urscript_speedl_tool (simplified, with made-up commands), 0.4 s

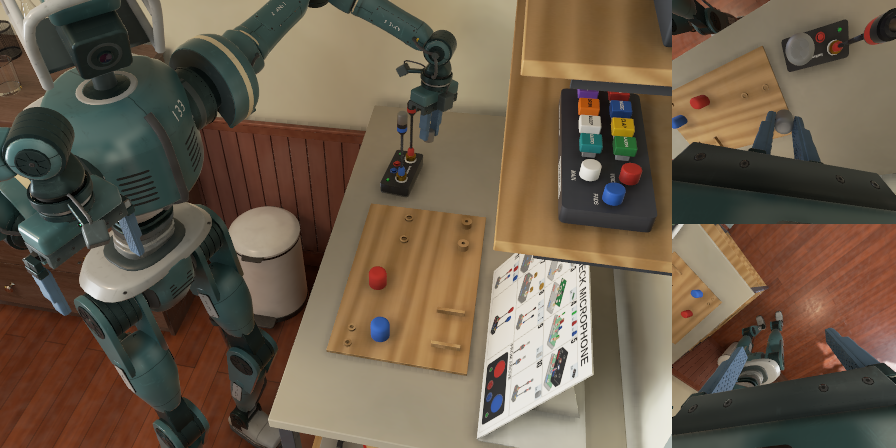R -339 619 567, 0 100 0, -60 0 -80, 110. L 164 930 1257, -8 99 -8, 75 11 66, 24. Base. Camera 1152, -4 69 72, 100 6 0

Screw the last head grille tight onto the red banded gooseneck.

right: speedl(in_tool([0.000, 0.000, 0.000, 0.00, 0.00, 0.00]), a=5)
right: rq_move(0)
left: speedl(in_tool([0.167, 0.078, -0.082, 0.19, -0.17, -1.07]), a=5)
left: rq_move(223)
set_base([0.000, 0.000, 0.000])
